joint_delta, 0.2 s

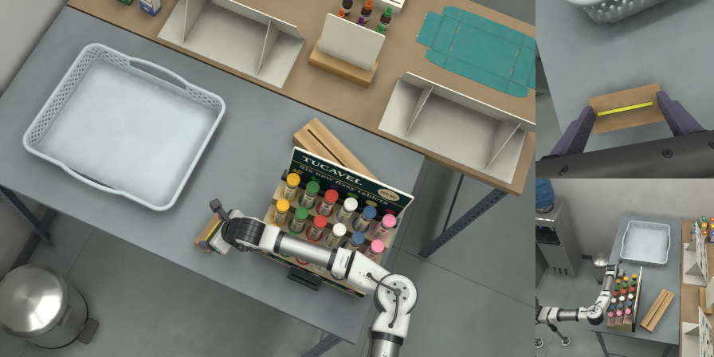R joints 11 94 -99 92 -94 52 17, 729 419 898, 18 47 -87, 93 -37 -1, 82. Torso joints 646. Base. Camera 268 290 2494, 37 1 -93, 20 -98 7

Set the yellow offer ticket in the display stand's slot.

R500499501499504501492500 B500500500
